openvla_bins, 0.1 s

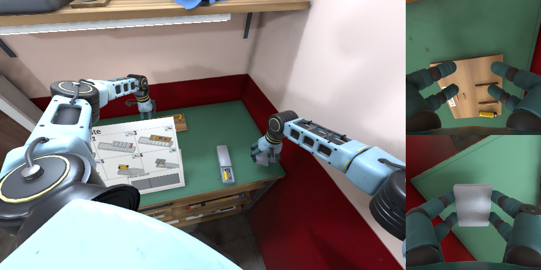R 258 98 651, 0 63 77, -98 -16 13, 43, tips 18 -30 130, 19 29 131, -19 29 131, -19 -30 131. L -284 -87 816, 0 63 77, -6 -77 63, 40, tips 19 28 113, 19 -28 112, -19 -28 113, -19 28 113. Base. Head 31 50. Camera 627, 0 -63 -77

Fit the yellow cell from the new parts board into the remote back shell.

120 127 129 128 127 127 64 128 128 128 128 128 128 128 128 128 128 128 128 128 128 128 128 128 128 92 128 128 128 128 128 128 128 128 128 128 128 128 130 126 125 128 128
